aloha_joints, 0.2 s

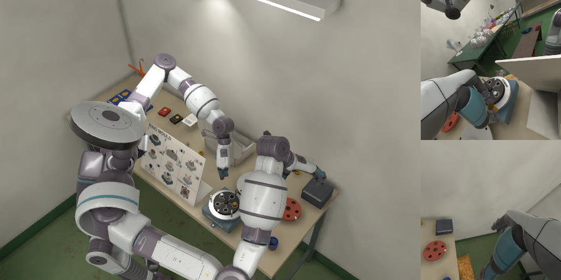R joints 99 35 -49 106 56 -108 52, 724 -124 1326, 0 0 -100, 100 0 0, 119, tips 21 -14 152, 30 130 154, 6 130 155. L joints 112 73 -114 126 108 -46 -50, 467 223 967, -1 0 -100, -2 100 0, 5, tips 22 -40 153, 24 -75 154, 9 -56 79. Torso joints 515. Base. Camera 388 -939 2440, 2 69 -72, 100 -7 -4
[1.957, 1.276, -1.990, 2.203, 1.879, -0.795, -0.865, 0.04, 0.022, -0.040, 0.153, 0.024, -0.075, 0.154, 0.009, -0.056, 0.079, 1.721, 0.611, -0.849, 1.856, 0.984, -1.879, 0.911, 1.00, 0.021, -0.014, 0.152, 0.030, 0.130, 0.154, 0.006, 0.130, 0.155, 0.515, 0.000, 0.000, 0.000]

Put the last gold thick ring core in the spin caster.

[1.938, 1.141, -1.941, 2.153, 1.918, -0.819, -0.884, 0.00, 0.024, -0.052, 0.150, 0.026, -0.065, 0.151, 0.009, -0.056, 0.079, 1.722, 0.612, -0.848, 1.857, 0.985, -1.879, 0.911, 1.00, 0.021, -0.014, 0.152, 0.030, 0.130, 0.154, 0.006, 0.130, 0.155, 0.516, 0.000, 0.000, 0.000]
